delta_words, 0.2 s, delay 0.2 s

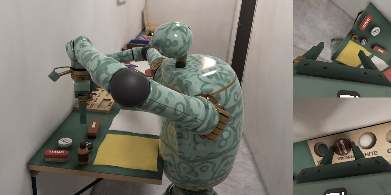R -302 623 1590, -28 96 2, 10 1 99, 54. L -189 413 892, 0 100 0, -23 0 97, 110. Base. Camera 674, 2 36 93, 100 -6 0

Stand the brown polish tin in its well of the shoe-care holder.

R down 8 away 1 tipright 2 close 4 L right 0 B500500500
